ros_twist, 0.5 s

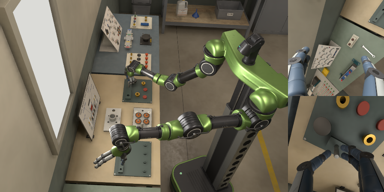R 435 -761 939, 0 0 -100, -21 98 0, 24, tips 0 -21 145, 12 20 147, -12 20 147. L 846 159 1351, 49 -3 -87, -87 -1 -49, 126, tips 0 75 145, 12 -74 147, -12 -74 147. Base. Camera 972 828 2561, -27 -63 -73, -93 35 4

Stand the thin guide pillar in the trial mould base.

right_twist: {linear: {x: 0.000, y: 0.000, z: -0.002}, angular: {x: 0.00, y: 0.00, z: 0.00}}
right_gripper: {position: 0.015}
right_thumb: {thumb_x: 0.000, thumb_y: 0.012, thumb_z: 0.002}
right_index: {index_x: 0.000, index_y: 0.000, index_z: 0.000}
right_middle: {middle_x: 0.000, middle_y: -0.010, middle_z: 0.002}
left_twist: {linear: {x: 0.000, y: 0.000, z: 0.000}, angular: {x: 0.00, y: 0.00, z: 0.00}}
left_gripper: {position: 0.126}
left_thumb: {thumb_x: 0.000, thumb_y: 0.000, thumb_z: 0.000}
left_index: {index_x: 0.000, index_y: 0.000, index_z: 0.000}
left_middle: {middle_x: 0.000, middle_y: 0.000, middle_z: 0.000}
cmd_vel: {linear: {x: 0.000, y: 0.000}, angular: {z: 0.000}}
